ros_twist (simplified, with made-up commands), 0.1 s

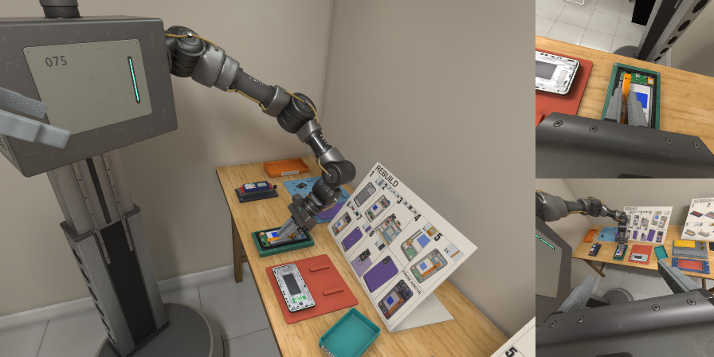R 369 -168 590, 10 81 -57, 99 -14 -3, 110. L 362 363 53, -39 -59 -71, -84 55 0, 12. Base. Camera 805 -266 719, -54 67 -51, 77 64 2

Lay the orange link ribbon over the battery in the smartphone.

right_twist: {linear: {x: 0.000, y: 0.000, z: 0.000}, angular: {x: 0.00, y: 0.00, z: 0.00}}
right_gripper: {position: 0.110}
left_twist: {linear: {x: 0.000, y: 0.000, z: 0.000}, angular: {x: 0.00, y: 0.00, z: 0.00}}
left_gripper: {position: 0.009}
cmd_vel: {linear: {x: 0.000, y: 0.000}, angular: {z: 0.00}}
